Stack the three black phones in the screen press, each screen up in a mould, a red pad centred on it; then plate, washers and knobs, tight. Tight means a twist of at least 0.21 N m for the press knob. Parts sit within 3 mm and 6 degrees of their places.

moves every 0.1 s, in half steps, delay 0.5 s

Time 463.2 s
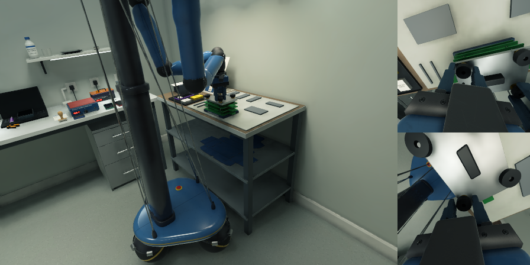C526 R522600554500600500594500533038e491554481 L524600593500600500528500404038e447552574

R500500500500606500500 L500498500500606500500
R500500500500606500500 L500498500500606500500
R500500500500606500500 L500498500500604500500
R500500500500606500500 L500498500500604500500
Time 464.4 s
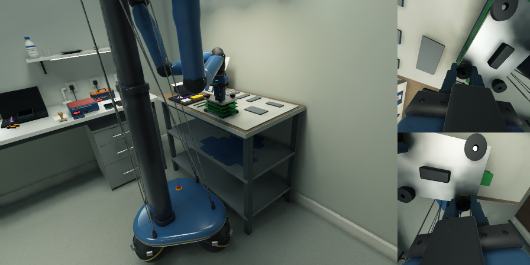C526 R521600554500600500577500436030e491554481 L524601593500600500431500427030e446552574

R500500500500606500500 L498498498500606500500
R500500500500606500500 L498498500500604500500
R500500500500598500510 L498498500500598500510
R500500498500568500508 L498498500500570500508
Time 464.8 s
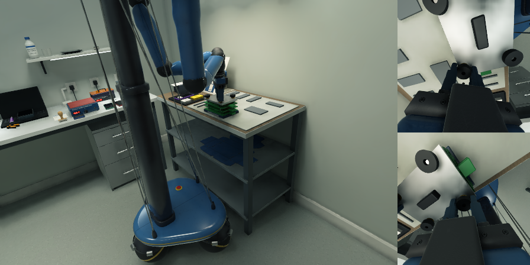C526 R521600554500600500507500400030e491554481 L524601593500600500400500498030e447552574

R500500498500536500500 L498498500500536500500
R500500498500514500500
L498498500500504500500
hold
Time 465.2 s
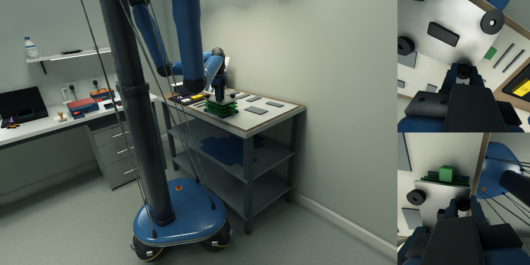C526 R521600554500600500434500425030e491554481 L524601593500600500429500570030e447552574

hold
hold
hold
R500498500500456500500 L500500498500454500500
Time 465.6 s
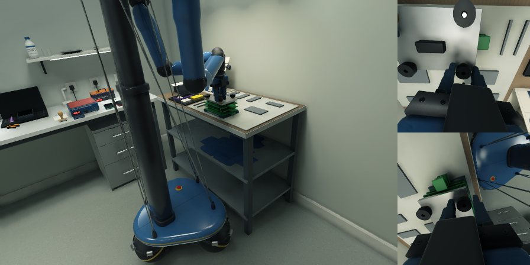C526 R522601554500600500412500452038e491554481 L524601593500600500456500590038e447552574

R500498500500410500500 L500500498500408500500
R500500500500394500500 L500500500500394500500
R500500500500394500500 L500500500500394500500
R500500500500392500500 L500500500500392500500
R500498500500392500500 L500500500500392500500
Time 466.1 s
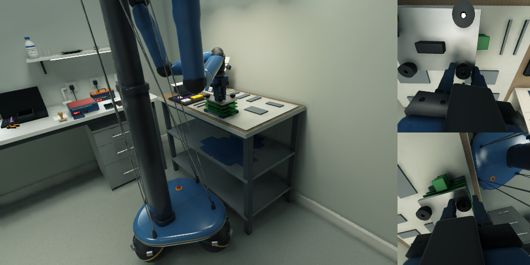C526 R521601554500600500415500448038e491554481 L524601593500600500453501588038e446552574

R500500500500394500500 L500498500500394500500
R498500500500392500500 L500498500500394502500
R498500500498392500500 L500500500500392502500
R500498500498394500500 L500500500500392500500
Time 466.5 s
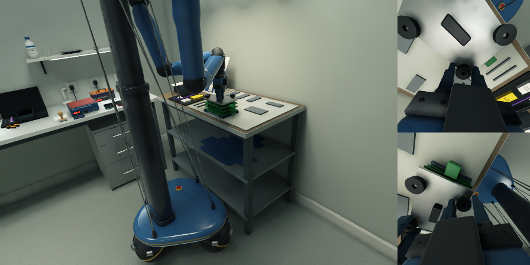C526 R522600554500600500477500403038e491554481 L524601593501600500404501528038e446552574

R500498500500394500500 L500498500500394500500
R500500500500392500500 L498498500500394500500
R500500500500392500500 L500500500500392500500
R500500500500394500500 L500500500500392500500
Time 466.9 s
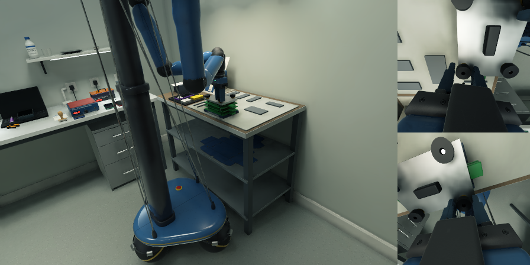C526 R521600554500600500556500417038e491554481 L524601593500600500414500450038e447552574

R500498500500394500500 L500500500500394500500
R500500500500392500482 L500500500500394500482
R500500500500392500500 L500500500500392500500
R500500500500408500500 L500498500500406500500
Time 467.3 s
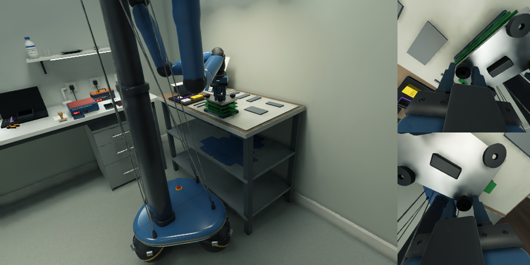C526 R521601554500600500599500483038e491554481 L524601593500600500477500403038e447552574

R500498500500482500500 L500498500500482500500
R500498500500562500500 L500500500500562500500
R500500500500598500500 L500500500500598500500
R500500500500606500500 L500500500500606500500
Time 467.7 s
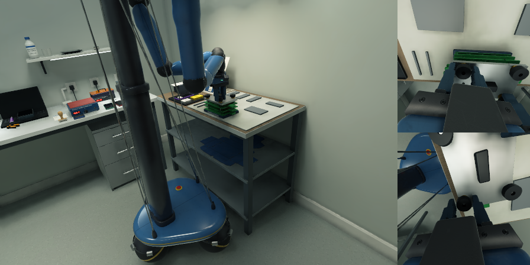C526 R521600554500600500580500560038e491554481 L524601593500600500555500417038e447552574

R500500500500606500500 L500500500500606500500
R500500500500606500500 L500500500500606500500
R500500500500604500500 L500500500500604500500
R500500500500604500500 L500500500500604500500
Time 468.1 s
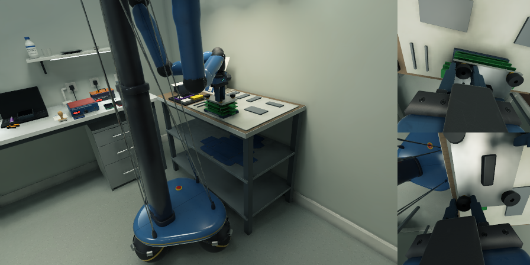C526 R521600554500600500583500556030e491554481 L524601593500600500552500414031e447552574

R500500500500606500500 L500500500500606500500
R500500500500606500500 L500500500500606500500
R500500500500604500500 L500500500500604500500
R500500500500604500500 L500500500500604500500
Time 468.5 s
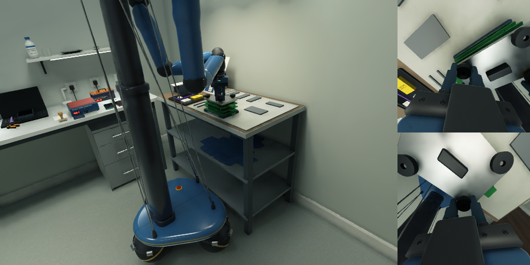C526 R521601554500600500598500480030e491554481 L524601593500600500474500403030e447552574

R500500500500606500500 L500500500500606500500
R500500500500606500500 L498500500500606500500
R500500500500606500500 L498500500500606500500
R500500500500604500500 L498500500500604500500
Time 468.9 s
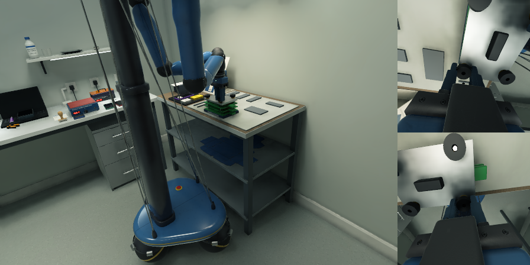C526 R521601554500600500554500416030e491554481 L524601593500600500413500451030e447552574

R500500500500604500500 L498500500500604500500
R500500500500600500510 L498500500500600500510
R500500500500570500508 L498500500500570500508
R500500500500536500500 L498500500500536500500
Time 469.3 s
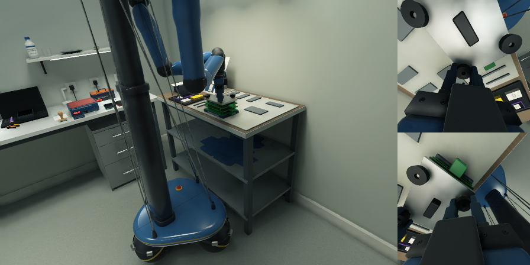C526 R521601554500600500477500403030e491554481 L524601593500600500404500528030e447552574

hold
hold
R500498500500500500500 L502498500500500500500
hold
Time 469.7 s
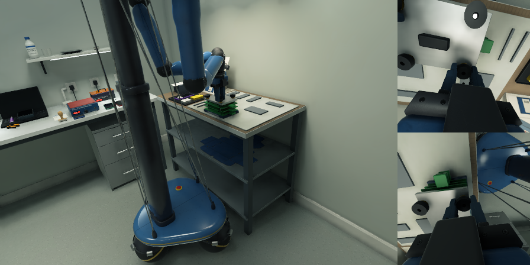C526 R521601554500600500417500444030e491554481 L524601593500600500448500586030e446552574

L500500498
hold
hold
hold
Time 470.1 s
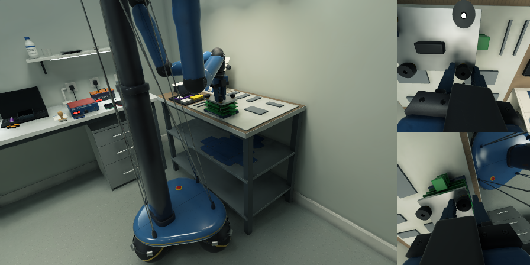C526 R521601554500600500412500452038e491554481 L524601593500600500457500590038e446552574

R500500500500456500500 L500500500500454500500
R500500500500410500500 L500500500500410500500
R500500500500394500500 L500498500500394500500
R500500500500392500500 L500498500500394500500
R500500498500392500500 L500500500500394500500
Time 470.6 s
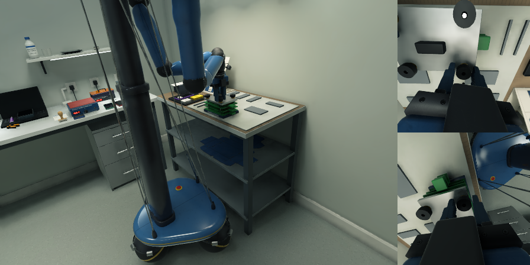C526 R521600554500600500412500452038e491554481 L524601593500600500457500590038e446552574

R498500498500394500500 L500500500500392500500
R498500500500394500500 L500498500500392500500
R500498500500392500500 L500498500500394500500
R500498500500392500500 L500500500500392500500
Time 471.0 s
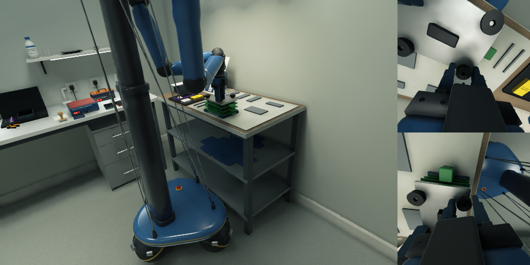C526 R522601554500600500449500414038e491554481 L524601593500600500417500555038e446552574

R500500500500394500500 L500500500500392500500
R500500500498394500500 L500500500500394500500
R500500500500392500500 L498500500500394500500
R500500500500392500500 L498500500500392500500
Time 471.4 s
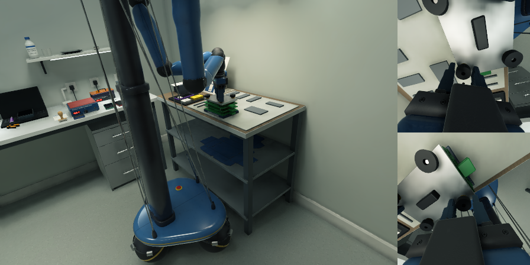C526 R521601554500600500527500404038e491554481 L524601593500600500403500478038e447552574

R500500500500394500500 L500498500500392500500
R500498500500394500500 L500498500500394500500
R500498500500392500482 L500500500500394500482
R500500500500392500500 L500500500500392500500
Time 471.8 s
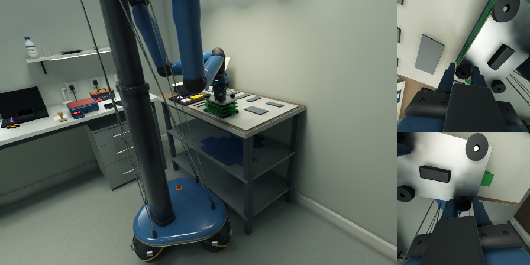C526 R521601554500600500589500454038e491554481 L524601593500600500449500414038e447552574

R500500500500408500500 L500500500500408500500
R500500500500482500500 L500500500500482500500
R500500500500562500500 L500500500500562500500
R500500500500598500500 L500500500500598500500
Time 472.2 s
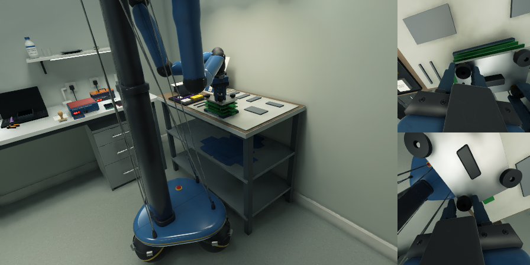C526 R521601554500600500594500533038e491554481 L524601593500600500528500404038e447552574

R500500500500606500500 L500500500500606500500
R500500500500606500500 L500500500500606500500
R500500500500606500500 L500500500500604500500
R500500500500606500500 L500500500500604500500
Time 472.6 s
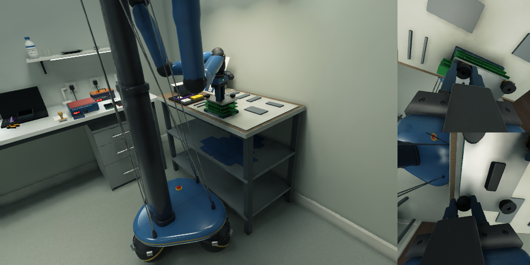C526 R522601554500600500561500579031e491554481 L524601593500600500576500435031e447552574

R500500500500606500500 L500500500500606500500
R500500500500604500500 L500500500500606500500
R500500500500604500500 L500500498500606500500
R500500500500604500500 L500500498500604500500
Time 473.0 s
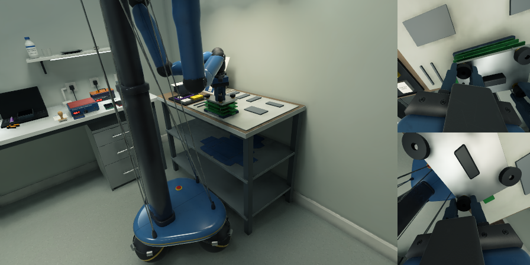C526 R521601554500600500598500519031e491554481 L524601593500600500514500401031e447552574

R500500500500606500500 L500500498500606500500
R500500500500606500500 L500500498500606500500
R500500500500606500500 L498500498500606500500
R500500500500604500500 L498500498500604500500
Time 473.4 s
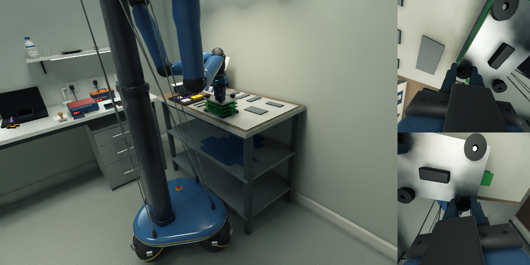C526 R521601554500600500576500435031e491554481 L524601593500600500431500427031e447552574

R500500500500604500500 L498500498500604500500
R500500500500606500500 L498500498500606500500
R500500500500600502510 L498500498500600500510
R500500500500568502507 L498500498500568500507
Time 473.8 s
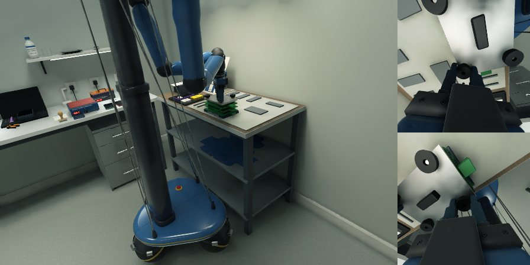C526 R521601554500600500507500400031e491554481 L524601593500600500400500499031e447552574

R500500500500536500500 L498500498500534500500
L500498500500514500500
hold
L500500500
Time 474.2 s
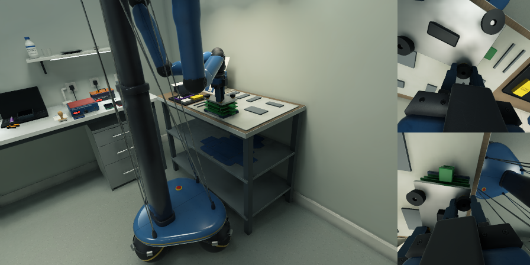C526 R521601554500600500434500425031e491554481 L524601593501600500429500570031e447552574

hold
hold
hold
R500498498500456500500 L500500500500454500500
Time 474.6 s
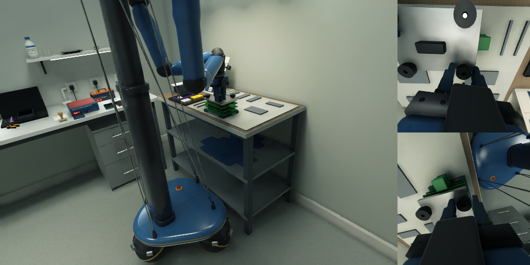C526 R521601554500600500412500452038e491554481 L524601593500600500457500590038e446552574

R500498500500410500500 L500500500500410500500
R500500500500394500500 L500498500500394500500
R500500500500394500500 L500498500500394500500
R500500500500394500500 L500500500500394500500
R498500500500392500500 L498500500500392500500
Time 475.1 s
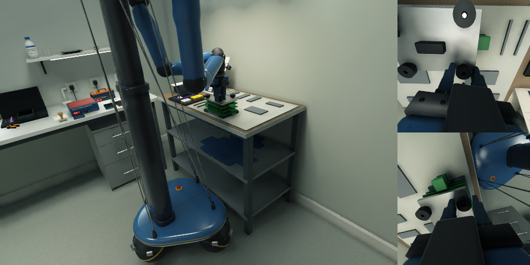C526 R521601554500600500415500448038e491554481 L524601593500600500453500588038e447552574

R500500500500392500500 L498500500500392500500
R500498500500392500500 L500500500500392500500
R500498500500394500500 L500500500500394500500
R500500500500394500500 L500498500500394500500
